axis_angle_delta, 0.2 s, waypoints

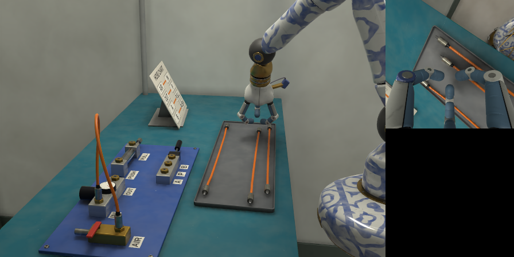R 388 -329 54, 2 -36 -93, -3 93 -36, 24, tips 0 -20 133, 17 10 133, -18 10 133. Base. Camera 385 995 497, 15 -93 -34, -99 -15 0

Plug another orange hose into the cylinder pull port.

position: 0.0 -0.1 -0.3; rotation: -0.78 -0.47 -0.41 0.2; gripper: 2.4; thumb: 0.0 0.0 0.0; index: 0.0 0.0 0.0; middle: -0.1 0.1 -0.1
base: 0.0 0.0 0.0
